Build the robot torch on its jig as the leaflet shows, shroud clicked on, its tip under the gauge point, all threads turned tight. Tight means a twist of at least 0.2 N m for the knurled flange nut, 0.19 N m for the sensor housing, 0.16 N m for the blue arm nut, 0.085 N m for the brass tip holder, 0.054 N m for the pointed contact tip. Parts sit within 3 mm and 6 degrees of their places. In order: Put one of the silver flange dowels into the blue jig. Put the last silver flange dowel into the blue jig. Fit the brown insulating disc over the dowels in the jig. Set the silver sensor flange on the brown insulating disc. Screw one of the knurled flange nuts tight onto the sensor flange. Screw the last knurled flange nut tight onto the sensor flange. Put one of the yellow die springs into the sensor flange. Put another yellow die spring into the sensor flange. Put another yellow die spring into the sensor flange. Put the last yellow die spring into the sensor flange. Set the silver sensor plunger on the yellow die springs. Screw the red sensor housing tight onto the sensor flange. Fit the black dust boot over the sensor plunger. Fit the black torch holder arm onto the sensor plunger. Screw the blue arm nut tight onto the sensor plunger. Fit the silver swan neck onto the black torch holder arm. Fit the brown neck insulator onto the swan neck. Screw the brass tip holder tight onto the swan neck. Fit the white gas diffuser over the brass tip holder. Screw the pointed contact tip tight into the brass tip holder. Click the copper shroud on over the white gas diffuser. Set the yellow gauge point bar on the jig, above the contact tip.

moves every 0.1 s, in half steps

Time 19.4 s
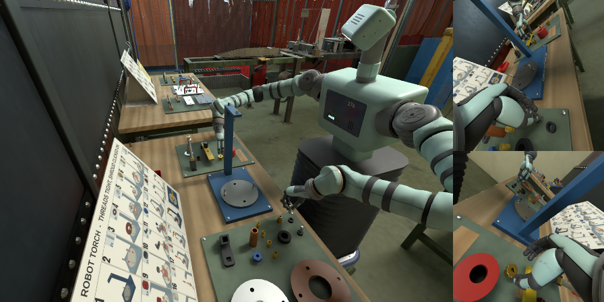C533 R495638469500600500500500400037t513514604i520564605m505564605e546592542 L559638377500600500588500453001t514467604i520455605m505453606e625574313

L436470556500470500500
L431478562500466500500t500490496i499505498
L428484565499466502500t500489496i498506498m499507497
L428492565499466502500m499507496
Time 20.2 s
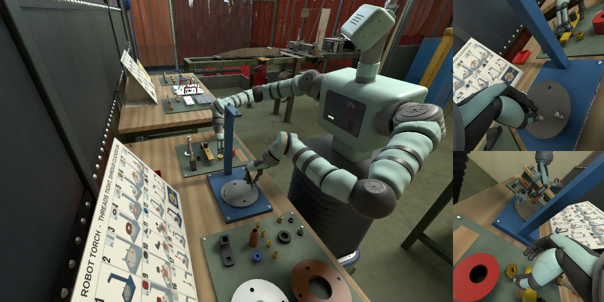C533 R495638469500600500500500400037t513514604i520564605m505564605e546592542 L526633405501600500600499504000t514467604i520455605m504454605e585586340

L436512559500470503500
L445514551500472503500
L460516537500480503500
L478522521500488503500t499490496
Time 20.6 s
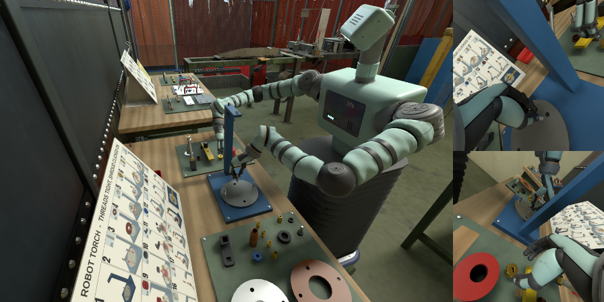C533 R495638469500600500500500400037t513514604i520564605m505564605e546592542 L513637417501600500597499523000t514467604i520455605m504454605e575589358

L492518506
L500508500
L503500500500500500500
hold
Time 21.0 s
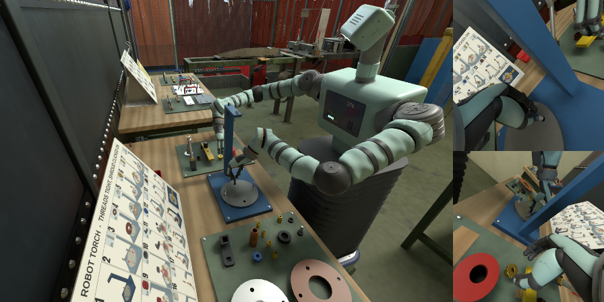C533 R495638469500600500500500400037t513514604i520564605m505564605e546592542 L512639418500600500597500526000t513467604i520455605m504454605e575591360

hold
hold
hold
Lt498490496
hold
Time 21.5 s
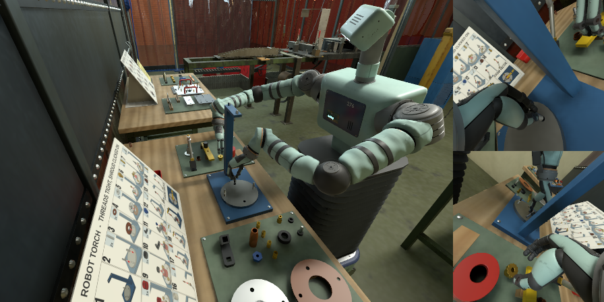C533 R495638469500600500500500400037t513514604i520564605m505564605e546592542 L512639418500600500597500526000t513467604i520455605m504454605e575591360

L504498495
hold
hold
L503496500
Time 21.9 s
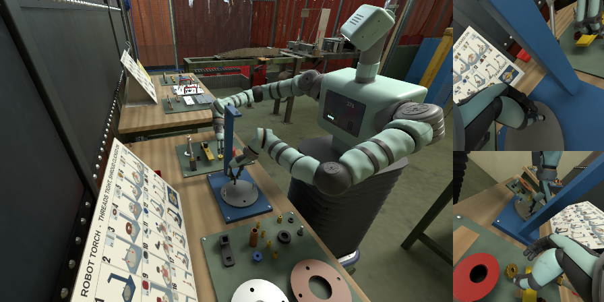C533 R495638469500600500500500400037t513514604i520564605m505564605e546592542 L512640418500600500597500526000t513467604i519455605m504453605e575591360

hold
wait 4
L503498500500500503500
L504500498498500509500
L504500498498500512500
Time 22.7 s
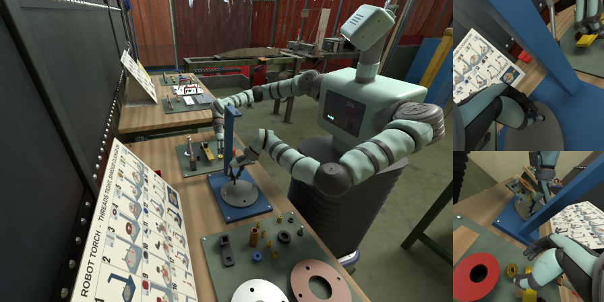C533 R495638469500600500500500400037t513514604i520564605m505564605e546592542 L512640418496600499597504526000t513467604i519455605m504453605e575591360

L504500498497500513500
L504502498497500510500
L503504500
L503506500
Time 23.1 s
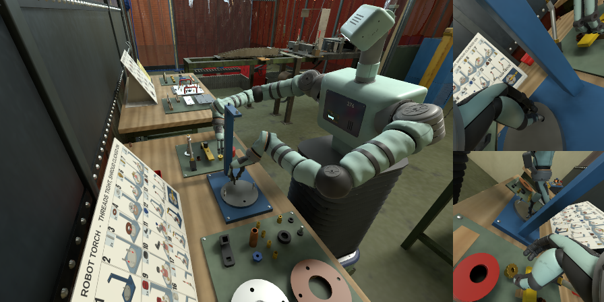C533 R495638469500600500500500400037t513514604i520564605m505564605e546592542 L512641418491600498596510526000t513467604i519455605m504453605e576593359

L504506498
L504506498
L503506500
L503506500
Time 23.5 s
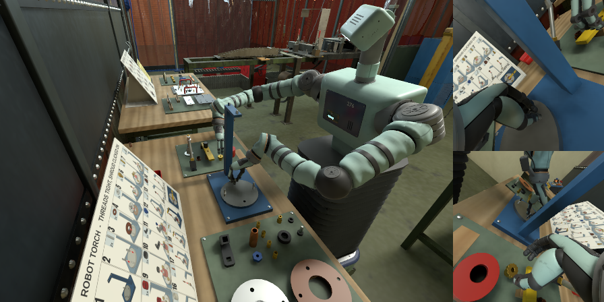C533 R495638469500600500500500400037t513514604i520564605m505564605e546592542 L512643418491600498596509526000t513467604i519455605m504453605e576594360

L501504498t498490496i499506497
L501502498
hold
hold
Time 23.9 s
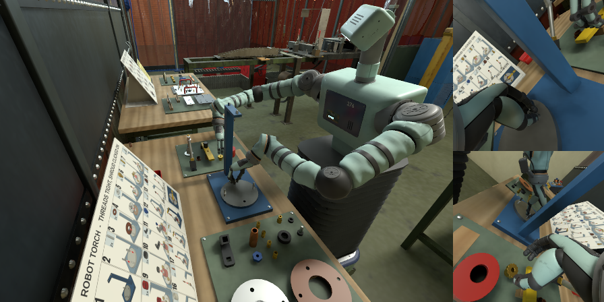C533 R495638469500600500500500400037t513514604i520564605m505564605e546592542 L512644418491600498596510526000t512467604i520456604m504453605e577594360

hold
hold
hold
Lt499495498i499502499m500504498
Lt501500500i500500501m500501500
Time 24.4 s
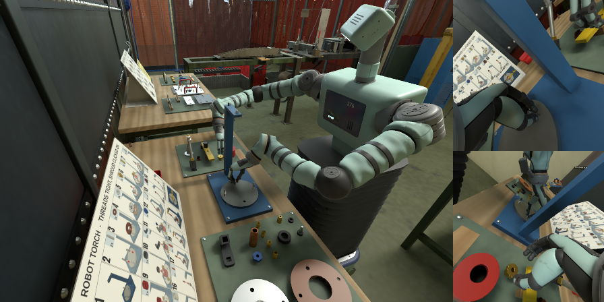C533 R495638469500600500500500400037t513514604i520564605m505564605e546592542 L512644418491600498596510526000t512468604i520456604m504453605e577594360

Lt500501500i500499500m500499500
Lt500501500i500499500m500498500
Lt499502500i500498499m500497500
Lt500503500i500497500m500497500
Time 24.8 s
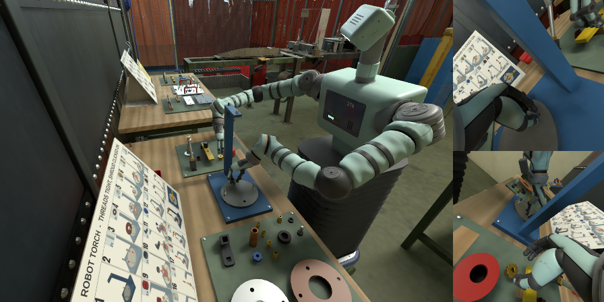C533 R495638469500600500500500400037t513514604i520564605m505564605e546592542 L512644418491600498596509526005t512470604i520454604m504450605e577595360

Lt500508500i501490500m500492500
Li501488500m501494500
Li500492500
Li499497501
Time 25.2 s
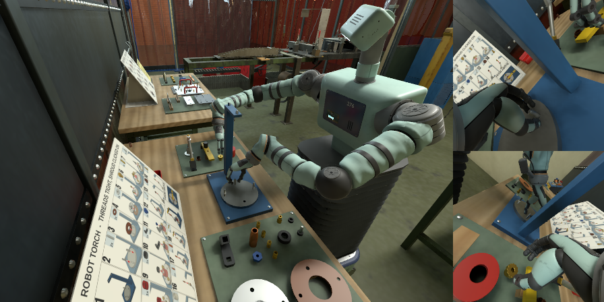C533 R495638469500600500500500400037t513514604i520564605m505564605e546592542 L512644418491600498596510526021t512477604i520443605m505444605e577595360

hold
L503496500
L503494500t500500501
hold
L504486498
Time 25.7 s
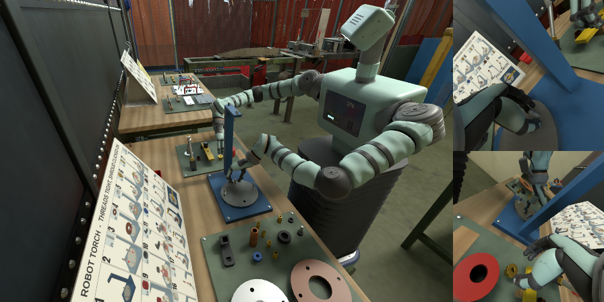C533 R495638469500600500500500400037t513514604i520564605m505564605e546592542 L512644418491600498596509526021t512477605i520444605m505444605e577594360

L504472498e494484495
L510462490500502500500e497478482
L526460475500508500500e509478461
L545468454500514497500
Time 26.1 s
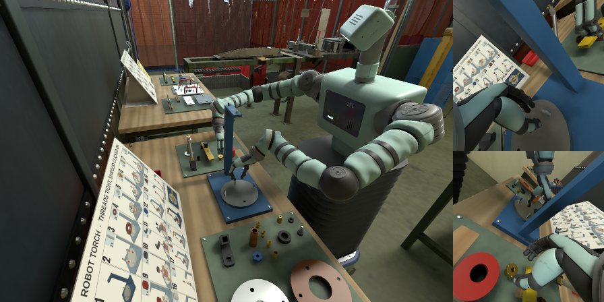C533 R495638469500600499500500400037t513514604i520564605m505564605e546592542 L516636414491600498597510521021t512477605i520444605m505444605e577591355

L563484435501520496500
L574494426501522496500
L578498424498524496500
L578500424499524494500
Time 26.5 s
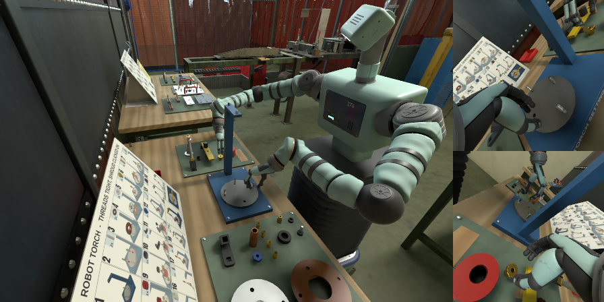C533 R495638469500600500500500400037t513514604i520564605m505564605e546592542 L530635400492600499599508507021t512477605i520444605m505444605e590588335

L575500424499524494500e584464419
L575498424499524494500
L578498424499524494500
L578498424499524494500
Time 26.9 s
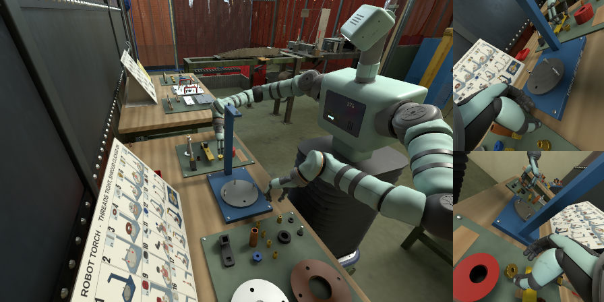C533 R495638469500600500500500400037t513514604i520564605m505564605e546592542 L548635382496600500599504486021t512477605i520444605m505444605e611579319

L576500423499524494500
L572500427501522496500
L566498435501520496500
L553498448500516497500
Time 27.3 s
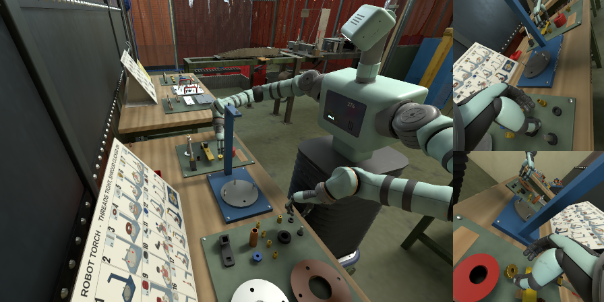C533 R495638469500600500500500400037t513514604i520564605m505564605e546592542 L563635367498600500596502470021t512477605i520444605m505444605e634566311

L538500464500512497500
L523500478500508497500
hold
hold
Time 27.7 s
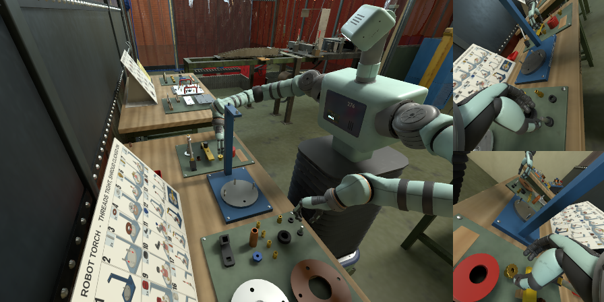C533 R495638469500600500500500400037t513514604i520564605m505564605e546592542 L567636363500600500594501466021t512477605i520444605m505444605e640560311

hold
L503496500
hold
hold
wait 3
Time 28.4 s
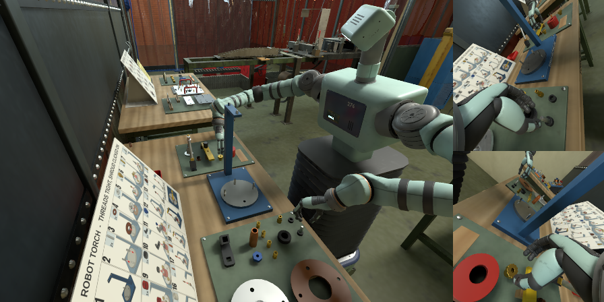C533 R495638469500600500500500400037t513514604i520564605m505564605e546592542 L567636362500600500594500466021t512477605i520444605m505444605e640560311

L500498503
hold
L502498501
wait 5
L498508499
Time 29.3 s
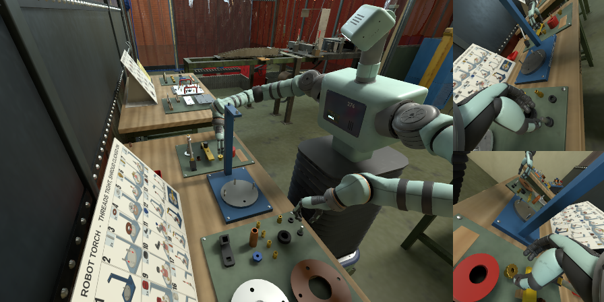C533 R495638469500600500500500400037t513514604i520564605m505564605e546592542 L567636363500600500594500466021t512477605i520444605m505444605e640560311

L497520497
L497530497
L498536499
L500532500
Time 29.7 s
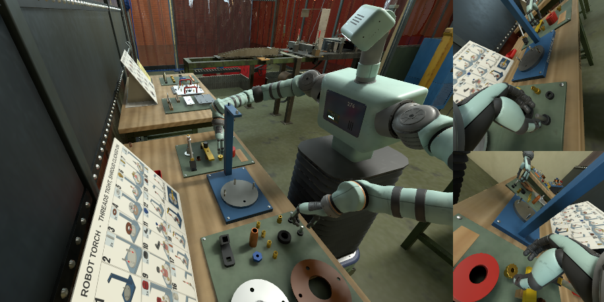C533 R495638469500600500500500400037t513514604i520564605m505564605e546592542 L566643362500600500594500466021t512477605i520444605m505444605e638565311

L502524501
L502512501
hold
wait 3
Lt500494500i500505500m500505500
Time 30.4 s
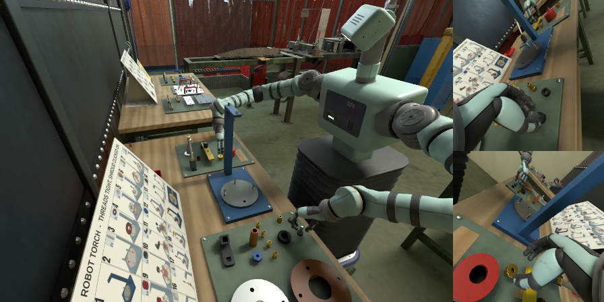C533 R495638469500600500500500400037t513514604i520564605m505564605e546592542 L566646362500600500594500466021t512477605i520444605m505444605e638568311

hold
Lt500494500i500506500m500505500
Lt500494500i500506500m500505500
Lt500494500i500506500m500505500
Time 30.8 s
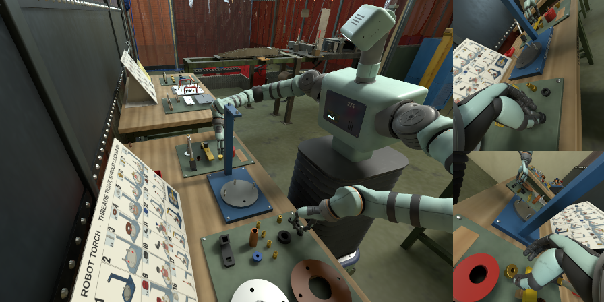C533 R495638469500600500500500400037t513514604i520564605m505564605e546592542 L566646362500600500594500466010t512471605i520449606m505449605e638568311

Lt500494500i500506500m500505500
Lt500499500i500505500m500501500
Lt501493497i500503498m500502498
L503498500t502488495i499504497m500504497
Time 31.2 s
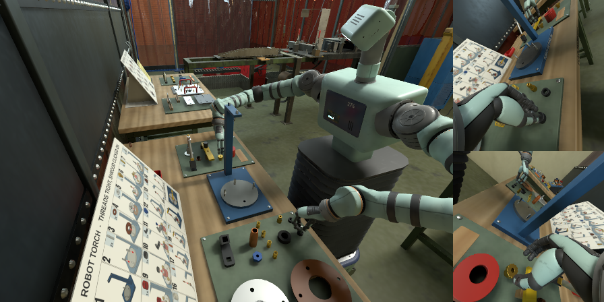C533 R495638469500600500500500400037t513514604i520564605m505564605e546592542 L566646362500600500594500466004t512469606i520454606m505452606e638568311

Lt502484494i498505497m500506497
L502494501m500507497
L502490501t501487495i498506498
L502484501i499507497
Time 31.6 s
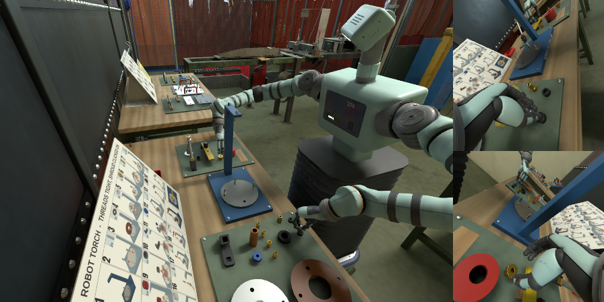C533 R495638469500600500500500400037t513514604i520564605m505564605e546592542 L566646362500600500594500466001t513466604i520453605m506452605e638568311

L502478501
L496470505500498500500
L487460510498494499500e486480499
L471456523500488500500e465490502
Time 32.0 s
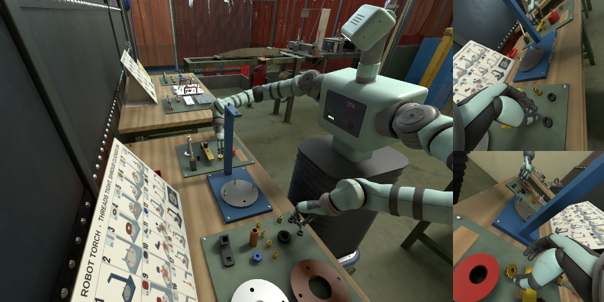C533 R495638469500600500500500400037t513514604i520564605m505564605e546592542 L565639363500600500595500468001t513466604i521454605m506452605e637564311

L448460538500480500500e437516508
L431470549500474500500
L423480556500470500500
L422488558500468500500
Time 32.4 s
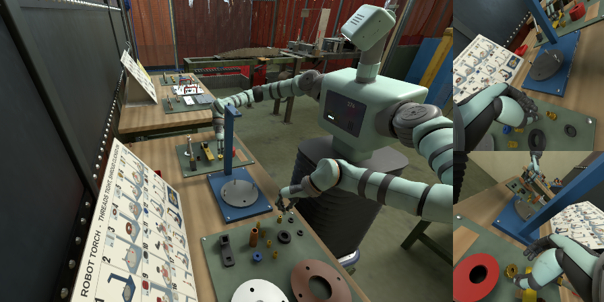C533 R495638469500600500500500400037t513514604i520564605m505564605e546592542 L550633373501600500599499486001t513466604i521454605m506452605e620570314

L421494559499468502500
L421500559499468502500
L422504558500468503500
L427508554500470503500
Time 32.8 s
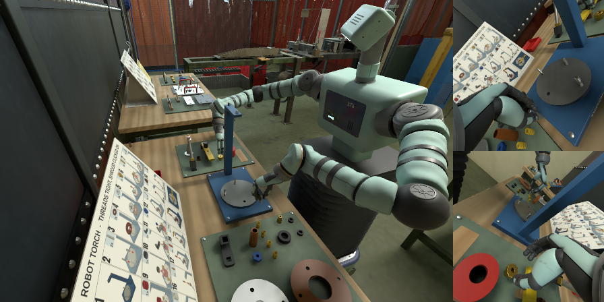C533 R495638469500600500500500400037t513514604i520564605m505564605e546592542 L534633384501600500600499508001t513466604i521454605m506452605e597579326

L436514546499474502500
L455520533499482502500
L478524518500490503500t502488495i498505498m499508496
L492520506500494503500e490510515
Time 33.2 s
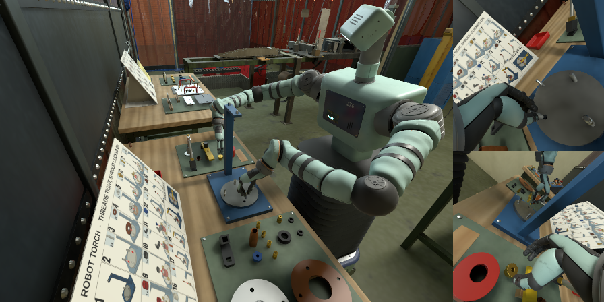C533 R495638469500600500500500400037t513514604i520564605m505564605e546592542 L522637393501600500597499524001t513466604i521454605m506452605e587584337

Le495502506
hold
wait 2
L503498500
hold
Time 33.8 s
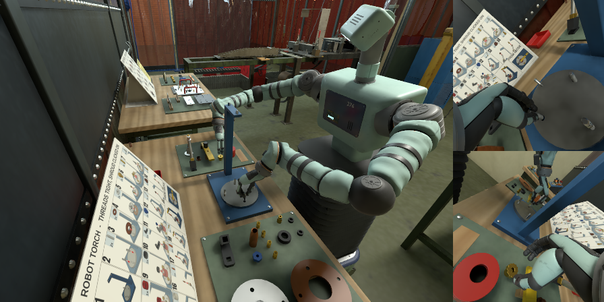C533 R495638469500600500500500400037t513514604i520564605m505564605e546592542 L521640394500600500597500526001t513466604i520454605m506452605e586584338

hold
hold
hold
hold
L503496497
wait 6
L503498500499500502500
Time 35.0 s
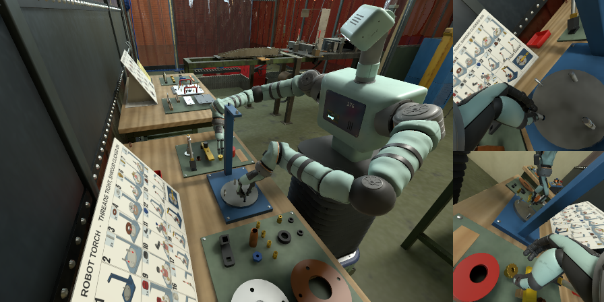C533 R495638469500600500500500400037t513514604i520564605m505564605e546592542 L521640393500600500597500526001t513466604i520454605m506452605e586584338

L504500501495500506500
L506502499494500511500
L506502499494500511500
L503504500496500507500
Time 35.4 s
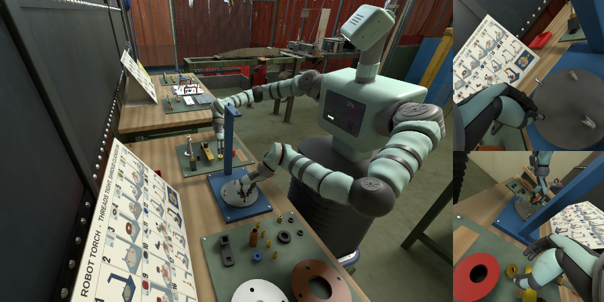C533 R495638469500600500500500400037t513514604i520564605m505564605e546592542 L521640393494600496596507526001t513466604i520454605m506452605e587586338

L503504500499500504500
L503506500
L503506500
L501506498
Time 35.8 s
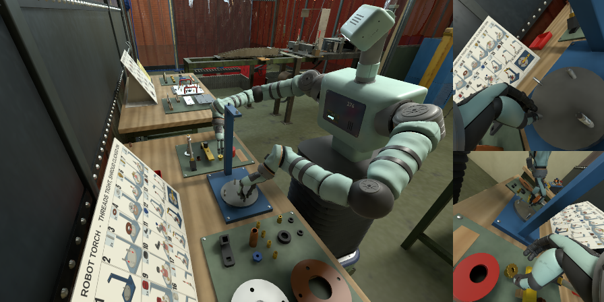C533 R495638469500600500500500400037t513514604i520564605m505564605e546592542 L521642393492600495596509526001t513466604i520454605m506452605e587587339

L501504498
L503504500
L503506500
L503504500
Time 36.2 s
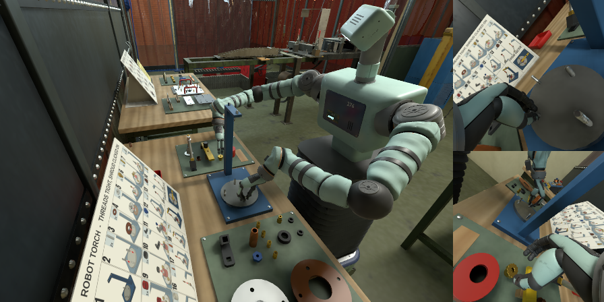C533 R495638469500600500500500400037t513514604i520564605m505564605e546592542 L521644393492600495596509526001t513466604i520454605m506452605e587589339

hold
hold
hold
hold
hold
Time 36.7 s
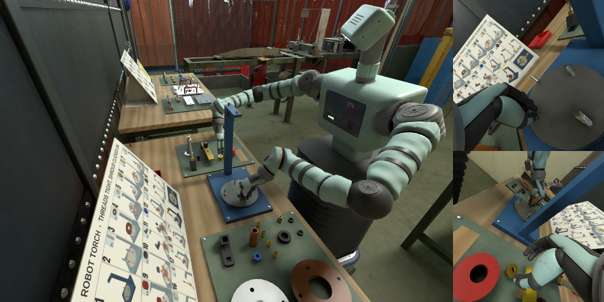C533 R495638469500600500500500400037t513514604i520564605m505564605e546592542 L521644393492600495596509526001t513466604i520454605m506452605e587589339

Lt501494498i499503499m499504498
Lt500500501i500501500m500501500
Lt500501500i500499500m500499500
Lt500501500i500498500m501498500
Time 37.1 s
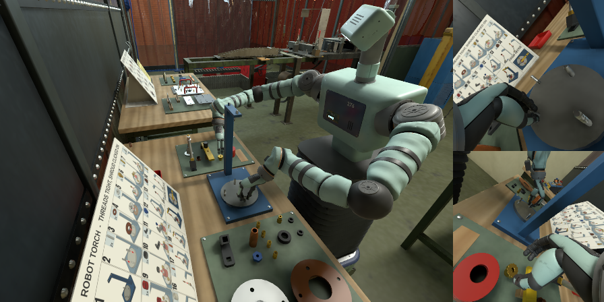C533 R495638469500600500500500400037t513514604i520564605m505564605e546592542 L521644393492600495596509526003t513468605i520453605m505452605e587589339

Lt500501499i500497500m500497500
Lt500502499i500497500m500497500
Lt500509500i500492500m500492500
Lt500508500m500494500
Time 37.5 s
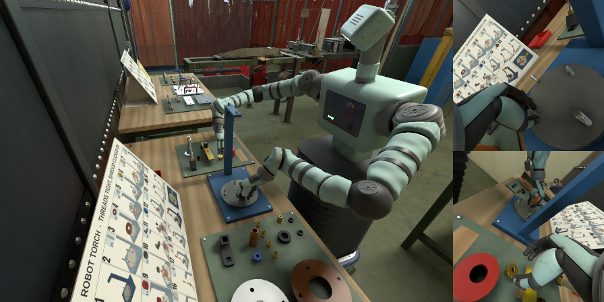C533 R495638469500600500500500400037t513514604i520564605m505564605e546592542 L521645393492600495596509526014t513473604i520447605m506445605e587589339

Li500495500m500497500
Li500499500
hold
L501496498
L501494498
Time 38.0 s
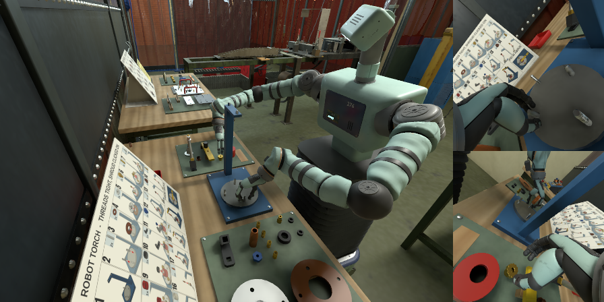C533 R495638469500600500500500400037t513514604i520564605m505564605e546592542 L521644393492600495596509526020t513477604i520445605m506444605e587589339

L503494500
L503490500
L503482500
L503474500
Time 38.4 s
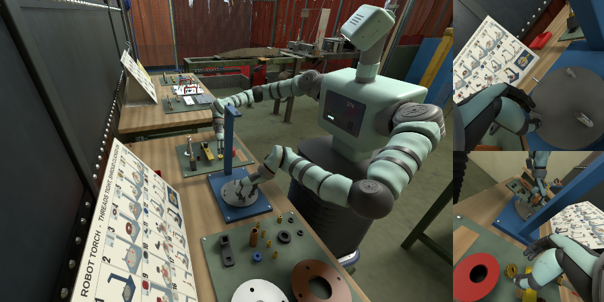C533 R495638469500600500500500400037t513514604i520564605m505564605e546592542 L521642393492600495596509526020t513477604i520445605m506444605e587588339

L501468498
L501466498
L503472500
L503480500
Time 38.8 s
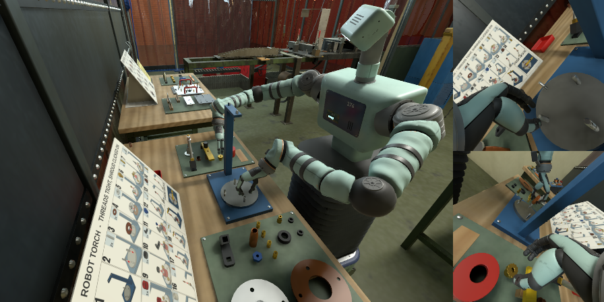C533 R495638469500600500500500400037t513514604i520564605m505564605e546592542 L521636393492600495596509526020t513477604i520445605m506444605e587585338

hold
hold
hold
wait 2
L511498486500504500500t500506500i500494500m500494500
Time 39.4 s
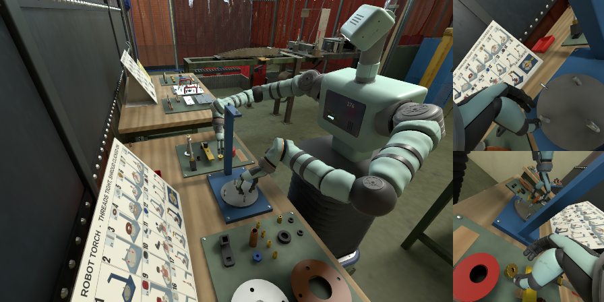C533 R495638469500600500500500400037t513514604i520564605m505564605e546592542 L521636393492600495596509525020t513477604i520445605m506444605e586584338

L523498469500508500500t500512500i500488500m500488500e524486471
L535498451501512498500t500517500i500483500m500484500
L548498436500516497500t500514500i500486500m500487500
L558500423500518497500
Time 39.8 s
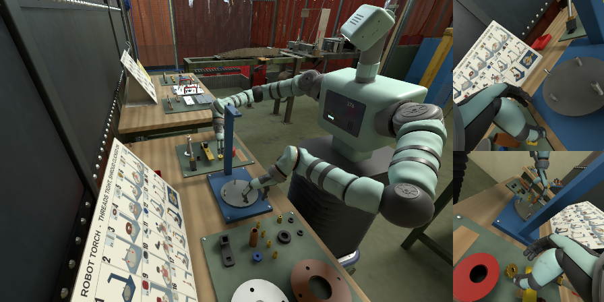C533 R495638469500600500500500400037t513514604i520564605m505564605e546592542 L528636383493600496598508517050t513492604i520429605m506429605e596581328

L561502416503520497500
L564502413501522496500
L564500410501522496500
L564500410501522496500e596442465
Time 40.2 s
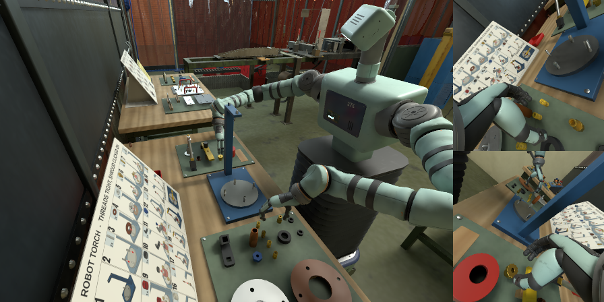C533 R495638469500600500500500400037t513514604i520564605m505564605e546592542 L544637362495600498600505498057t513495604i520426605m506426605e619572315

L564502413501522496500e590438475
L564502413501520496500e584440486
L564502413501520496500
L564502413501522496500
